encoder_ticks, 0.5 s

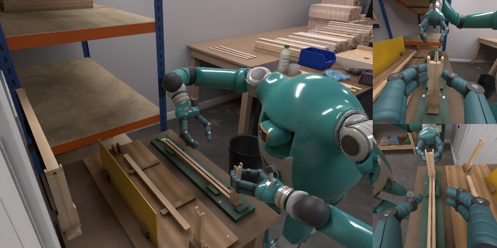R joints 83 66 -46 111 124 -68 45, 416 -51 174, -18 72 -67, 97 25 1, 45, tips 0 -32 145, 12 30 146, -12 30 147. L joints 14 60 0 137 -68 41 -136, 361 111 135, 27 -95 -17, -96 -27 -2, 21, tips 0 19 145, 12 -19 146, -12 -19 146. Torso joints 438. Base. Camera 753 637 676, -33 -80 -50, -93 38 0
2994,2804,1527,3309,3454,1270,2562,45,0,-32,145,12,30,146,-12,30,147,2210,2727,2053,3602,1275,2511,496,21,0,19,145,12,-19,146,-12,-19,146,438,0,0,2048

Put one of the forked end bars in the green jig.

2996,2803,1527,3307,3454,1269,2562,45,0,-32,145,12,31,147,-12,31,147,2212,2722,2046,3592,1277,2523,483,6,0,-13,127,12,8,134,-12,8,134,437,0,0,2048
